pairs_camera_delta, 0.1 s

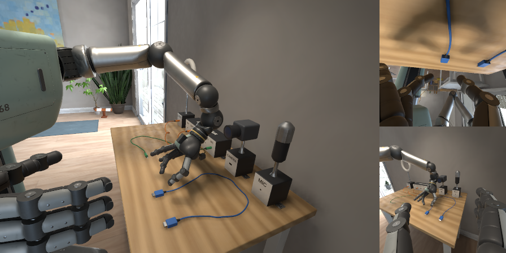R -153 66 231, 63 -17 76, 77 24 -59, 126, tips 0 -75 145, 23 74 147, 0 74 147, -23 74 147. L -74 153 591, -63 77 -11, 52 32 -79, 46, tips 0 38 145, 23 -102 129, 0 -26 147, -23 -103 129. Base. Camera 426, 6 -93 -35

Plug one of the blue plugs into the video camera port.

R: position x=+0 y=+0 z=+0 rotation rx=-0.1 ry=+0.0 rz=-0.1 | L: position x=-5 y=+13 z=-2 rotation rx=+0.4 ry=+5.8 rz=+0.4 grip=-13 thumb thumb_x=+0 thumb_y=-12 thumb_z=+0 index index_x=+0 index_y=-1 index_z=+0 middle middle_x=+0 middle_y=+2 middle_z=+0 ring ring_x=+0 ring_y=-1 ring_z=+0
